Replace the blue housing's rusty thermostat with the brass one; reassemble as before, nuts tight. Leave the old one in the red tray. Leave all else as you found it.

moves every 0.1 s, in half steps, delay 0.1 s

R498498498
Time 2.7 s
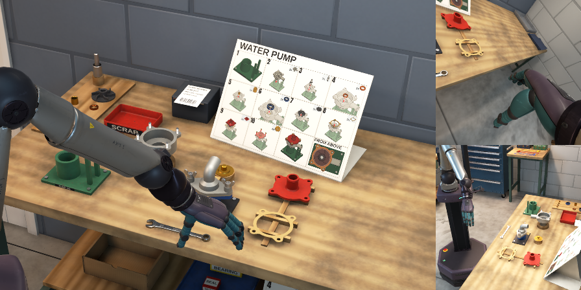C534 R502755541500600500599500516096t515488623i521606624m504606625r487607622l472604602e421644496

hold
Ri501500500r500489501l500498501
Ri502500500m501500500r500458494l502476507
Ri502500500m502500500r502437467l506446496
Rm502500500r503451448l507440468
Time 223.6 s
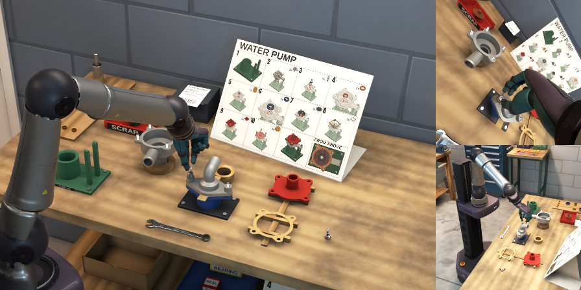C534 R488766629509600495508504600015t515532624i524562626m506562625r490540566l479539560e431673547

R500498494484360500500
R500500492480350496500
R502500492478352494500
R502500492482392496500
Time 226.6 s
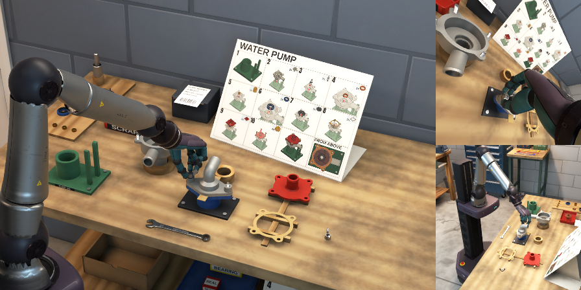C534 R488773629516599493565495576015t515532625i524562626m507563626r490540566l479539560e414671560

R500496500508556486500t501501499m500497498
R500496500508558484500
R502496500510558484500e446518558
R502496502512568484500
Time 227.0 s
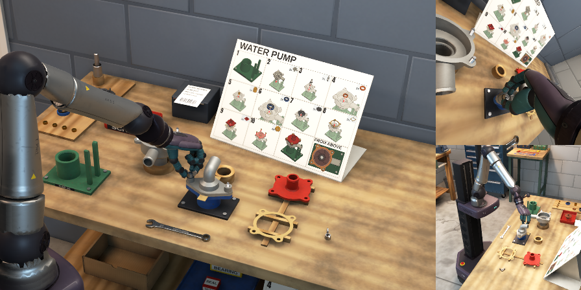C534 R488773629520598491584488552015t515532624i524562626m507562625r490540566l479539560e404673569

R504494500520596482500m499497500
R506494500528624480500
R504494498534642480500
R504496498538650482500
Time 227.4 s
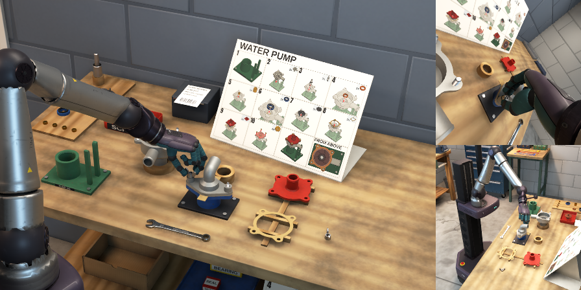C534 R489773630524596490597476500016t515530624i524562626m506561625r490540566l479539560e397680584

R502498496540652488500t501504500
R502502496536636494500
R500502496524592498500
R498496498508530502500t502504499m500500499
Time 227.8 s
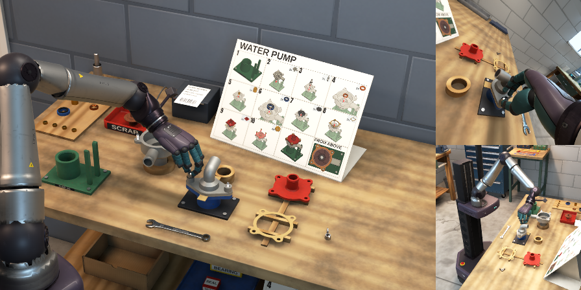C534 R490772629524597491564477427015t514531625i524562626m506561625r490540566l479539560e399691600

R498474498488456504500
R496460498474400506500e474430412
R494460498464366508500e479414380
R494476500462352512500t501500500m500501500
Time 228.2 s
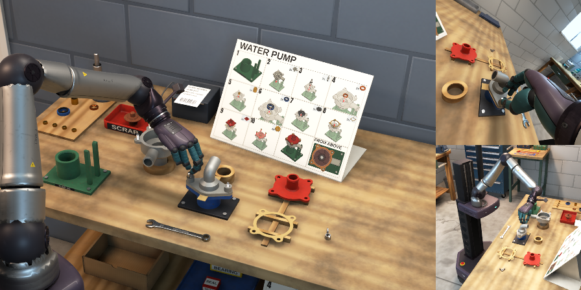C534 R490768629524596490579474444012t516534624i524562626m506561624r490540566l479539560e396683590

R492492500462348516500t499498501m500501501
R492500500466358518500
R492500496476384518500
R496500496484410516500
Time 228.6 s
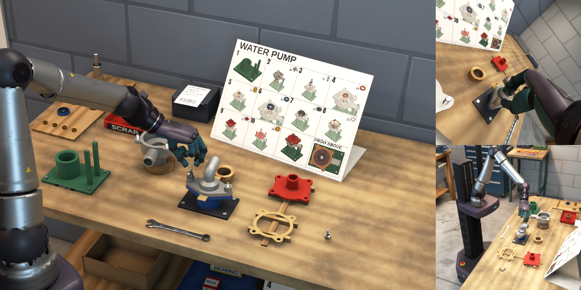C534 R489766630523597489595480524015t515532625i524562626m506562625r490540566l479539560e401673570

R498498496490428514500
R500496496492436514500
R502494496494440512500
R502494496494442512500
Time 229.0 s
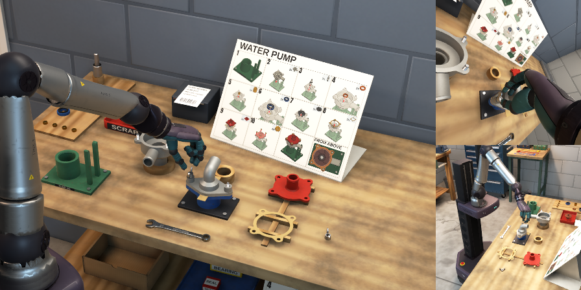C534 R488767629518598491578491562015t515532625i524562626m506562625r490540566l479539560e408670560

R502496496496444510500
R502496496496444510500
R502496494496444510500
R500496494496444512500
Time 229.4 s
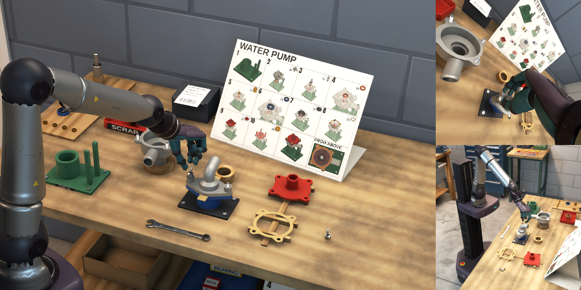C534 R488767629515599493556497583015t515532625i524562626m506562625r490540566l479539560e416670553

R500496496496436512500
R500496496496422514500
R502496496498406514500
R502496496494388510500
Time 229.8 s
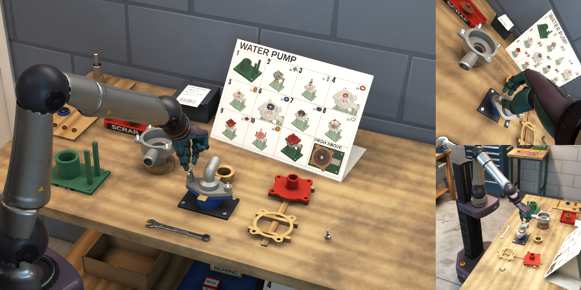C534 R488766629510599494522503597015t515532625i524562626m506562625r490540566l479539560e427672549

R500498494488370502500
R500498494482354496500e604550527
R500500492478346494500
R502512492478370496500
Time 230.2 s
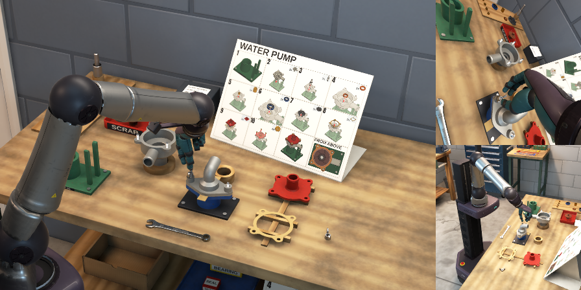C534 R488766628512599495453510588015t515532625i524562626m506562625r490540566l479539560e443679552

R500536494484416498500
R500546494496486500500
R498538498510558502500
R498520500518612504500
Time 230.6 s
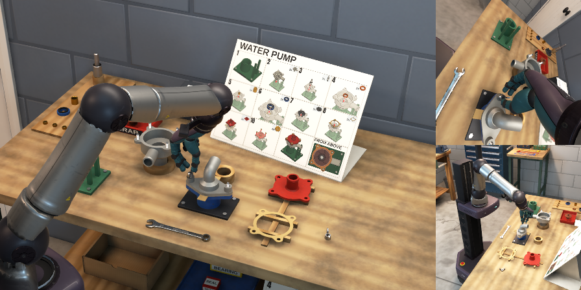C534 R488771628515599494422516561015t515532625i524562626m506562625r490540566l479539560e449683555

R500506500522642508500
R500500500520648506500
R500500500518638498500
R500500500512626490500t502501499
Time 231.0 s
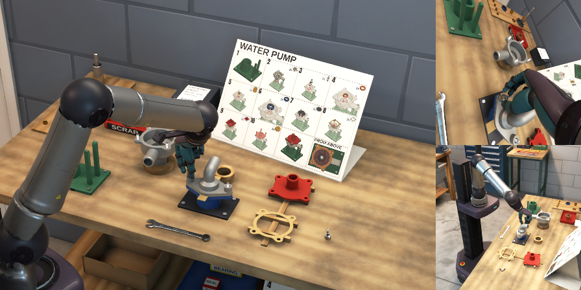C534 R488773629508600496483506598016t514531625i524562626m506563626r490540566l479539560e436675550

R500500500510604488500
R500498502508582488500t502501499
R500498500508564488500
R498496500506554488500m500498499
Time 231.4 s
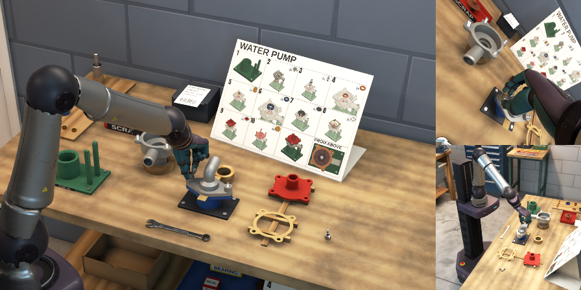C534 R488773629511599494539501592016t515531624i524562626m506563626r490540566l479539560e422671554

R498496500506548488500t501501500e442494536
R498498502504548488500
R500498502506548490500t501501500m500497499e440502550
R500498502506550490500t501502500e434508556
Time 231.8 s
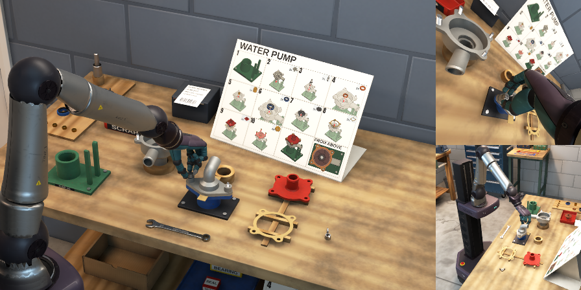C534 R488773629515599493562496578016t515531624i524562626m506563626r490540566l479539560e413671561

R500496500508552488500e430512558
R500496500508552486500m500497499
R500496500508552486500e426522566
R500496500508552486500
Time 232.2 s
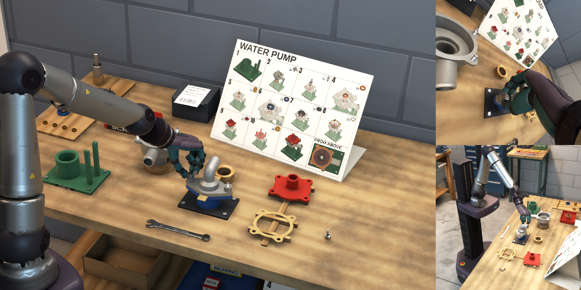C534 R488773629519598492581489558015t515532624i524562626m507562626r490540566l479539560e402673571

R502496500510562486500
R502496500518590482500
R504494500528620480500
R504494500534640480500e443594624
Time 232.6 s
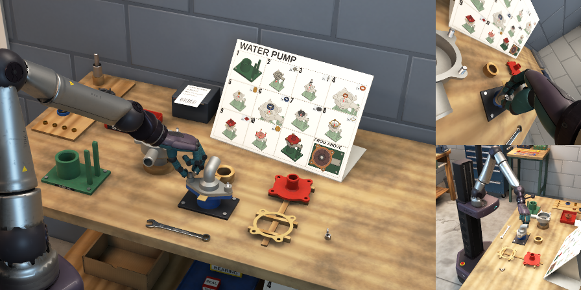C534 R489773629523597490595480522015t515532624i524562626m507562625r490540566l479539560e389681586

R504494498538648482500t501502500
R504498496540652488500
R502502496538638494500
R500504496526596498500
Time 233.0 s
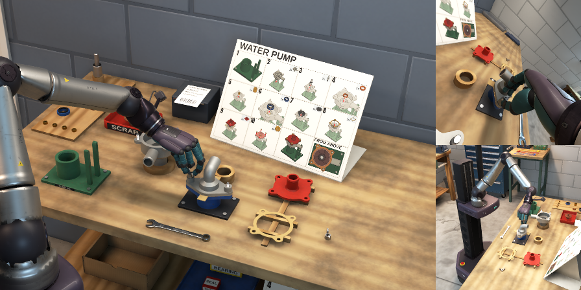C534 R490772629525596490577474442016t514530625i524562626m507561625r490540566l479539560e388696603

R500496498510538502500t503504499
R498476498490464502500m499499499
R496460500474406504500
R494460498464368508500e467404388
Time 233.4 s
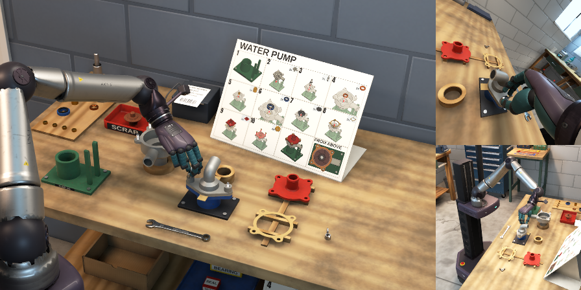C534 R490771630524597490566477429014t516533624i524562626m506561625r490540566l479539560e388695602

R494474498460354512500t500501500m500501501e495396368
R494490498462348518500t499498500
R494500500466354520500
R494502498474380518500t499498500
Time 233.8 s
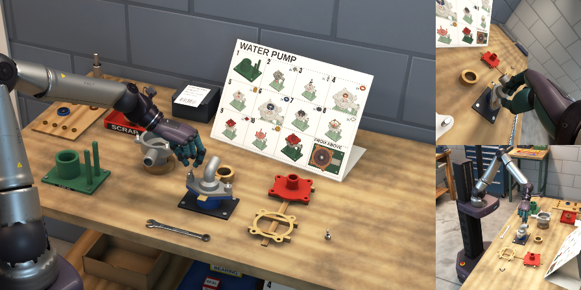C534 R489766630524596489597476502013t516533624i524562626m506561625r490540566l479539560e391678580

R496500496484406514500
R498498496490426514500
R500496496492436514500e566476426
R502494496494440514500
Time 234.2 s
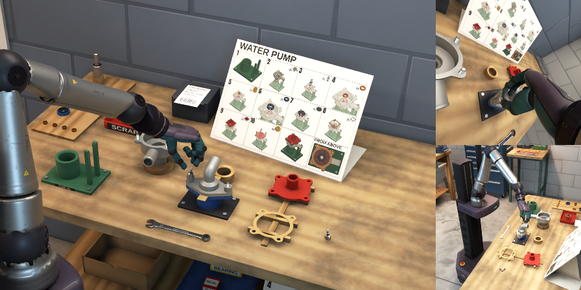C534 R488767629520598491583488554015t516532624i524562626m506561625r490540566l479539560e403671565

R500494496494440512500e556488446
R502494494496440512500
R500494494496442510500e548496464
R502494494496442510500
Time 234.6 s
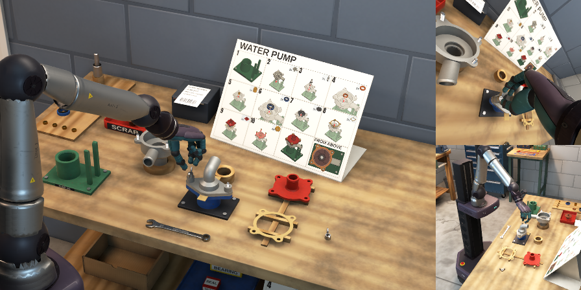C534 R488767629515599493562496579015t516532624i524562626m506561625r490540566l479539560e412670557

R500496496496442510500
R500496496496432512500
R500498496496414514500
R502496496496398514500
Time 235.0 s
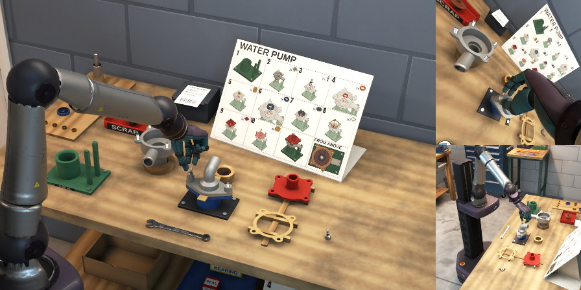C534 R488767629511599494532502595015t516532624i524562626m506561625r490540566l479539560e420671554

R502496496492380510500
R500496494486364502500
R500498492480350496500
R500502492476348494500
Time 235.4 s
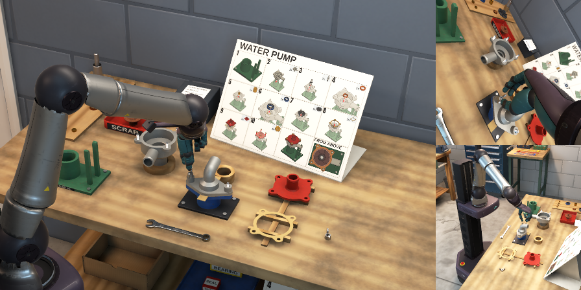C534 R488766629510599495466508594015t516532624i524562626m506561625r490540566l479539560e435676557

R502520492480382496500
R502540494488434498500
R500544496500508502500
R498532498512576504500
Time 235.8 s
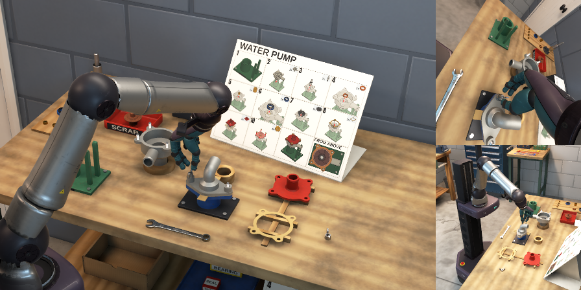C534 R489770628516599494420516558015t516532624i524562626m506561625r490540566l479539560e445682562

R498516498520622506500e436460466
R500504500522644508500
R500500500520648502500
R500500500516642496500m501500500
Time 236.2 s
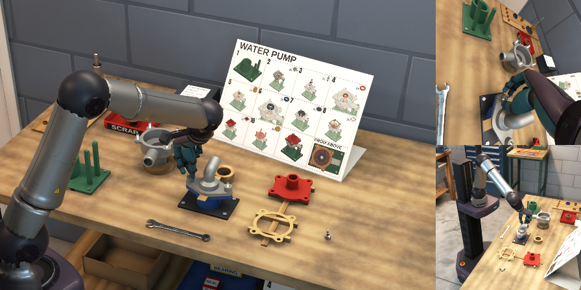C534 R488773629509599495469507595016t514531624i524562626m506562625r490540566l479539560e434675557

R500500500512618490500
R500498500508576490500t501502501
Rt501502500
Rt502503500
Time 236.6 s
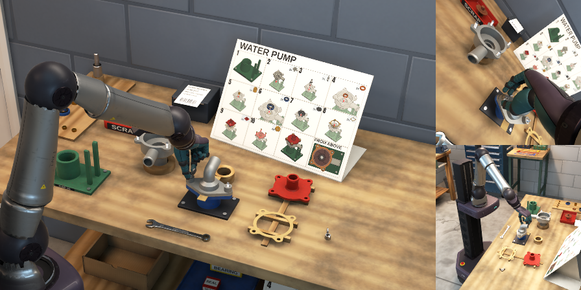C534 R488773629510599495528502596017t514530625i524562626m507563626r490540566l479539560e423672556

Rm499498499
hold
hold
R500498498500494502500
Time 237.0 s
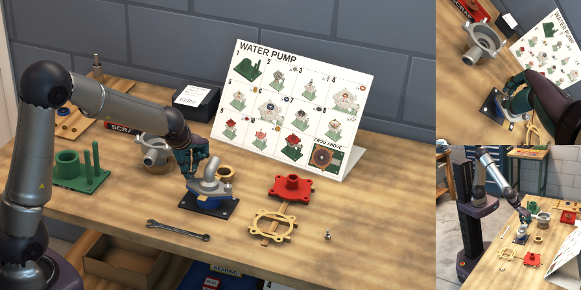C534 R488773629511599496531501595016t515531625i524562626m506563625r490540566l479539560e422671556

R500498496498462506500t502494499i500509499m500508499
R500496494496422510500t502492499m500509499
R500488494494400510500t501491499
R500478494492400504500t499496500m500502501
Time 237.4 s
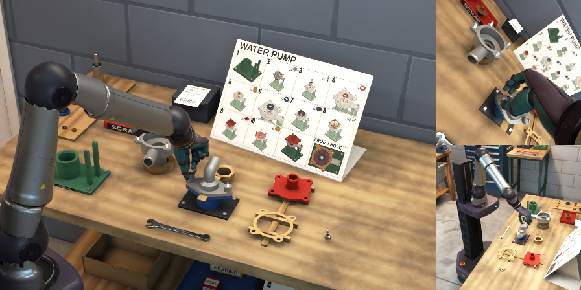C534 R488773629509600496507504600029t516525624i524569625m506570624r490540566l479539560e429673556

R500466494494422500500
R498458494494450498500
R500448496498474500500t499501500
R504440496498492500500
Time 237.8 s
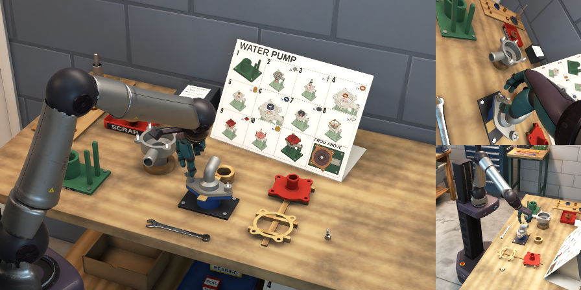C534 R488768628510599496466507594033t515522624i524571625m506571626r490540566l479539560e434675556

R526438488500512502500
R554442476500534502500
R588458462502556502500
R612472451502570504500
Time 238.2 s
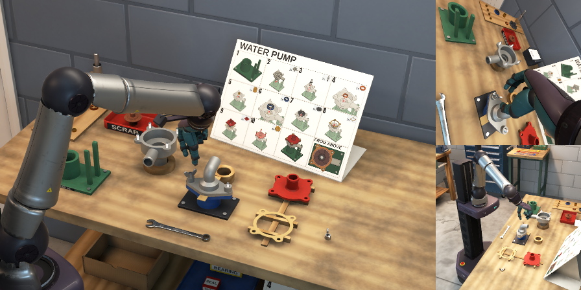C534 R493758626509599495473507596032t515523624i524571625m506571626r490540566l479539560e432674555

R626486445504578504500
R634494443504582502500
R634498441504584502500
R634498441504586500500
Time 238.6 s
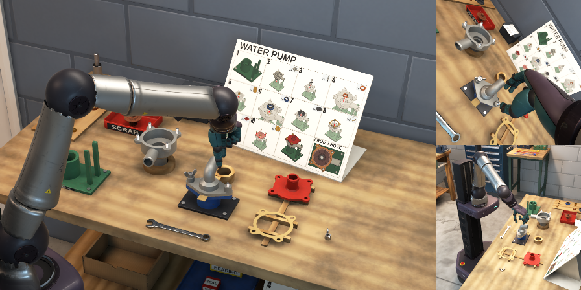C534 R513756618504600494516505599032t515523624i524571625m506571626r490540566l479539560e436676555

R634498441504586500500
R634498443504584500500
R634498441504584500500
R634498441504584498500e542536552
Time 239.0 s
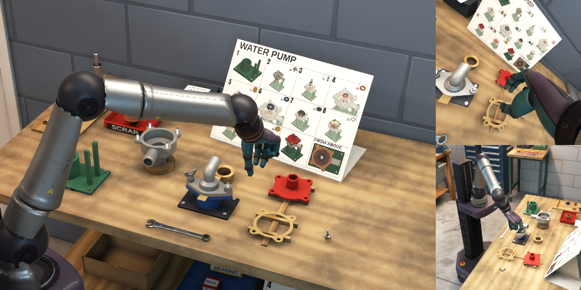C534 R535756608500600495559504580032t515523624i524571625m506571626r490540566l479539560e442679560

R632498443504584498500e544544560
R632498443504584496500
R628508445504584496500
R626522447504582496500
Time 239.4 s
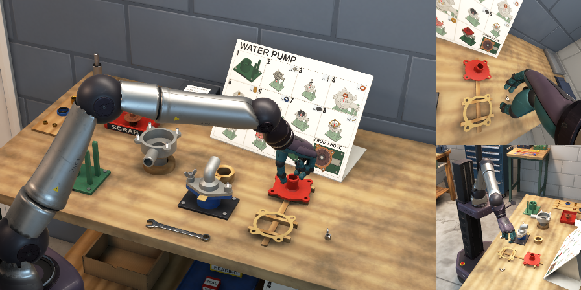C534 R556756599498600498589502545032t515523624i524571625m506571626r490540566l479539560e450687569

R604554455502568496500
R578588468502550496500
R546610480500530498500
R522612488500516498500
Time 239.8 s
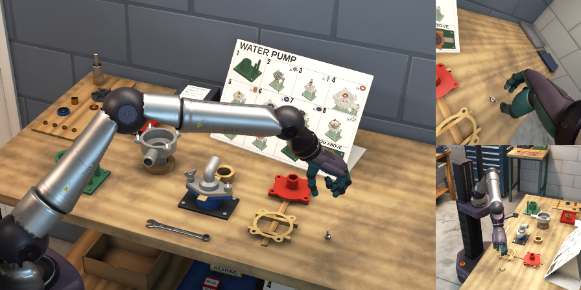C534 R573765592499600500600501510032t515523624i524571625m506571626r490540566l479539560e460700576

R508598494
R500580498
R496554500
R496528500
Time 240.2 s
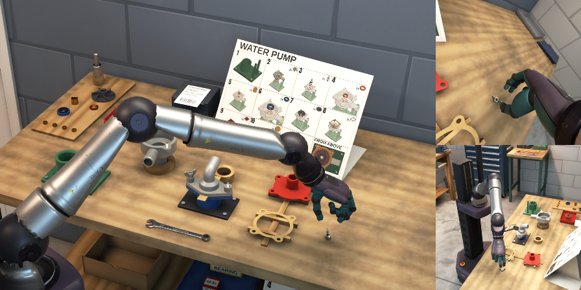C534 R575781591500600500600500505032t515523624i524571625m506571626r490540566l479539560e463705578

hold
R498502498
hold
hold
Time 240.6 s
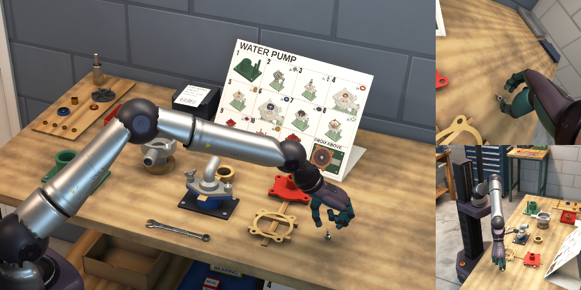C534 R575783591500600500600500505032t515523624i524571625m506571626r490540566l479539560e463705578

R498512500500502500500
R500528500500504500500
R500540500500506500500
R500542498502506500500
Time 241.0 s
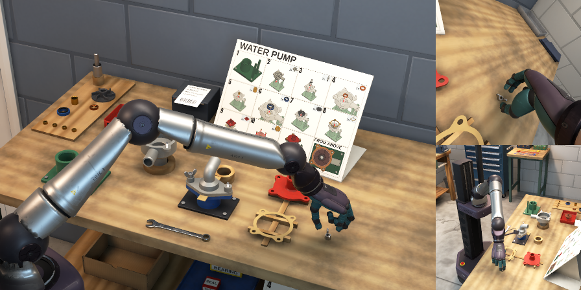C534 R575787591500600500600500503032t515523624i524571625m506571626r490540566l479539560e464707579

R498536498502506500500
R498528498
R498516500
R498508500
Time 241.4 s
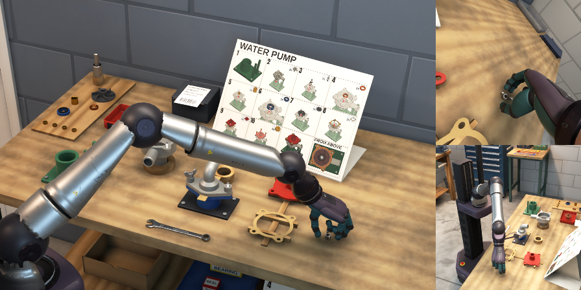C534 R575792591500600500600500501032t515523624i524571625m506571626r490540566l479539560e465709580

hold
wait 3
R498500498t500504500i500497500m500495500
hold
Rt500504500i500497500m500495500
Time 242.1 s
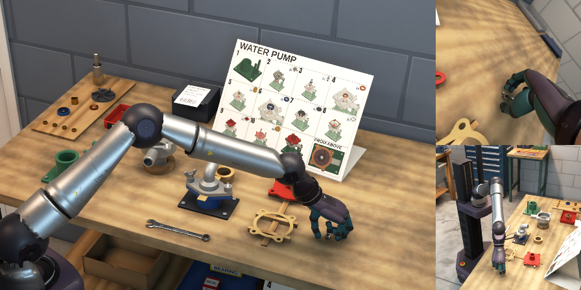C534 R575793591500600500600500501029t515525624i524569625m506568625r490540566l479539560e465709581

Rt500504500i500497500m500495500
Rt500504500i500497500m500495500
Rt500504500i500496500m500495500
Rt500504500m500495500
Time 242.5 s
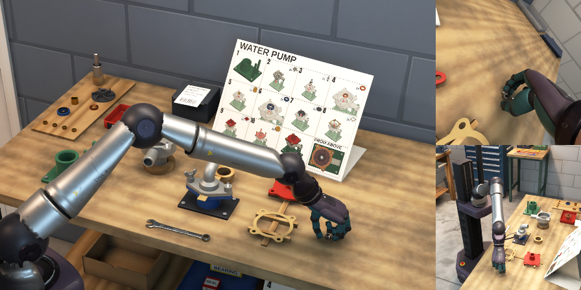C534 R575793591500600500600500501020t515528624i524565625m506562625r490540566l479539560e465709580

Rt500505500i500496501m500495500
Rt500505500i500496501m500495500
Rt500506500i500495500m500495500
Rt500506500i500493500m500495500
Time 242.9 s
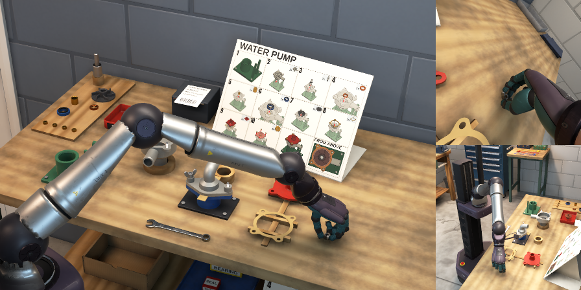C534 R575792591500600500600500501011t515533625i524561626m506556626r490540566l479539560e465709580

Rt500501500i499493500m500499500
hold
Rt500507498i499497498m500496498
Rt501512497i499497498m500495498r500500497l500500498
